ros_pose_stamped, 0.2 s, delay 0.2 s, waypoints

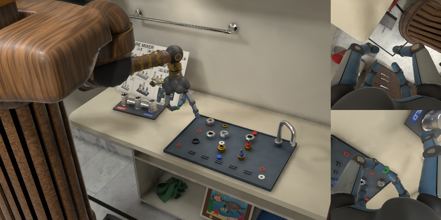R 682 -171 105, 0 -1 -100, 95 -30 0, 15, tips 0 -17 162, 122 0 174, 0 17 162, -121 1 174. L 436 300 276, 0 0 -100, -26 -96 0, 60, tips 0 40 179, 39 0 179, 0 -40 179, -40 0 179. Base. Camera -692 -786 1067, 75 37 -54, 40 -91 -6
right_pose: {position: {x: 0.6824, y: -0.1713, z: 0.1051}, orientation: {x: 0.807, y: 0.590, z: -0.002, w: 0.002}}
right_gripper: {position: 0.0151}
right_thumb: {thumb_x: 0.0000, thumb_y: -0.0174, thumb_z: 0.1624}
right_index: {index_x: 0.1220, index_y: 0.0000, index_z: 0.1741}
right_middle: {middle_x: -0.0003, middle_y: 0.0173, middle_z: 0.1623}
right_ring: {ring_x: -0.1214, ring_y: 0.0005, ring_z: 0.1744}
left_pose: {position: {x: 0.4365, y: 0.2997, z: 0.2756}, orientation: {x: -0.991, y: 0.133, z: -0.001, w: 0.001}}
left_gripper: {position: 0.0601}
left_thumb: {thumb_x: 0.0000, thumb_y: 0.0398, thumb_z: 0.1788}
left_index: {index_x: 0.0394, index_y: 0.0000, index_z: 0.1787}
left_middle: {middle_x: 0.0000, middle_y: -0.0398, middle_z: 0.1788}
left_ring: {ring_x: -0.0396, ring_y: 0.0000, ring_z: 0.1786}
base: {forward: 0.0000, left: 0.0000, turn_left: 0.000}

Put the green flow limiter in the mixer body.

right_pose: {position: {x: 0.7101, y: -0.0751, z: 0.1076}, orientation: {x: 0.812, y: 0.584, z: 0.001, w: -0.001}}
right_gripper: {position: 0.0005}
right_thumb: {thumb_x: 0.0000, thumb_y: -0.0151, thumb_z: 0.1610}
right_index: {index_x: 0.1216, index_y: 0.0000, index_z: 0.1743}
right_middle: {middle_x: -0.0001, middle_y: 0.0125, middle_z: 0.1588}
right_ring: {ring_x: -0.1213, ring_y: 0.0005, ring_z: 0.1744}
left_pose: {position: {x: 0.4364, y: 0.2996, z: 0.2755}, orientation: {x: -0.991, y: 0.131, z: -0.002, w: 0.001}}
left_gripper: {position: 0.0598}
left_index: {index_x: 0.0397, index_y: 0.0000, index_z: 0.1788}
left_middle: {middle_x: 0.0000, middle_y: -0.0399, middle_z: 0.1785}
left_ring: {ring_x: -0.0399, ring_y: 0.0000, ring_z: 0.1788}
base: {forward: 0.0001, left: 0.0004, turn_left: 0.000}
